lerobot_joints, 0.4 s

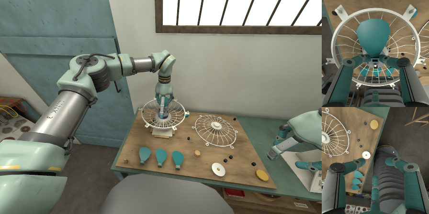R joints 136 71 -108 134 -104 122 33, 306 -324 288, 0 0 -100, -98 21 0, 54, tips 0 -35 146, 31 18 146, -31 18 147. L joints 105 12 -105 68 -105 103 -38, 585 57 208, 0 1 -100, 50 -87 -1, 80, tips 0 17 146, 15 -10 146, -95 -55 130. Torso joints 349. Base. Camera 110 9 594, 76 10 -64, 13 -99 0
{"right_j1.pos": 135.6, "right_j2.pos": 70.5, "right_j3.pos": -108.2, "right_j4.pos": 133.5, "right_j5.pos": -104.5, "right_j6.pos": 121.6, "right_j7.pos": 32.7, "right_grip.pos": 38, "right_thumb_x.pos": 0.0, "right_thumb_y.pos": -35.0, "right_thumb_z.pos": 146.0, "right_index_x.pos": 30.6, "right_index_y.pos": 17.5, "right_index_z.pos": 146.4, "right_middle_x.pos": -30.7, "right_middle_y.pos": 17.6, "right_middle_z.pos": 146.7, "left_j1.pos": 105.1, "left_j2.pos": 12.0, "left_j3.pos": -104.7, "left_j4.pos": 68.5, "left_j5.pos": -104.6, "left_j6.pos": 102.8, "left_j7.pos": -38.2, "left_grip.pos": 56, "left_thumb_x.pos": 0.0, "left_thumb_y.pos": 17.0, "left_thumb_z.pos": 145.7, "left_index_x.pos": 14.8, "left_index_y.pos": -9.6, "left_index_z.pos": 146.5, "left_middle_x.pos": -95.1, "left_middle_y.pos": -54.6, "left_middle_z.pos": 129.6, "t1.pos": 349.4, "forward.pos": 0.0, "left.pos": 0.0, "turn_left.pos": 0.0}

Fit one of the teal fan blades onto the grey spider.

{"right_j1.pos": 135.6, "right_j2.pos": 70.6, "right_j3.pos": -108.2, "right_j4.pos": 133.5, "right_j5.pos": -104.5, "right_j6.pos": 121.6, "right_j7.pos": 32.7, "right_grip.pos": 39, "right_thumb_x.pos": 0.0, "right_thumb_y.pos": -34.5, "right_thumb_z.pos": 146.0, "right_index_x.pos": 31.4, "right_index_y.pos": 17.9, "right_index_z.pos": 146.4, "right_middle_x.pos": -30.9, "right_middle_y.pos": 17.5, "right_middle_z.pos": 146.6, "left_j1.pos": 105.3, "left_j2.pos": 9.4, "left_j3.pos": -106.5, "left_j4.pos": 64.2, "left_j5.pos": -104.0, "left_j6.pos": 105.7, "left_j7.pos": -41.1, "left_grip.pos": 46, "left_thumb_x.pos": 0.0, "left_thumb_y.pos": 10.9, "left_thumb_z.pos": 143.8, "left_index_x.pos": 9.6, "left_index_y.pos": -3.3, "left_index_z.pos": 143.5, "left_middle_x.pos": -95.1, "left_middle_y.pos": -54.5, "left_middle_z.pos": 129.6, "t1.pos": 349.4, "forward.pos": 0.0, "left.pos": 0.0, "turn_left.pos": 0.0}
